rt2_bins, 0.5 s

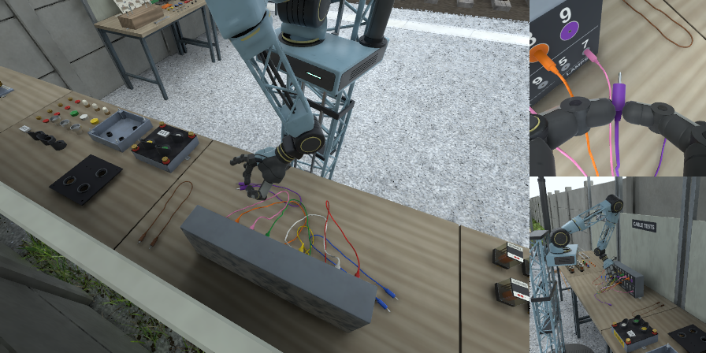R 499 158 210, 50 -42 -76, -50 -86 14, 6, tips 0 -15 159, 30 98 175, 0 15 160, -30 98 175. Camera 781 546 855, -43 -46 -78, -70 71 -3

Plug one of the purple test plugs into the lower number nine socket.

0 142 161 94 125 131 201 255 128 130 126 128 126 129 128 126 126 128 127 128
